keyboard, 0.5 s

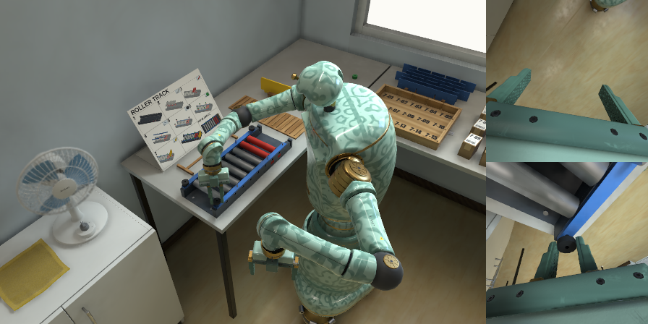R -156 1118 982, 4 94 -34, 100 -1 10, 29. L 36 1030 616, -1 100 1, 99 1 -17, 110. Base. Camera 1998, -3 69 73, 100 5 0

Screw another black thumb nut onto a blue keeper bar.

R> f4 x29
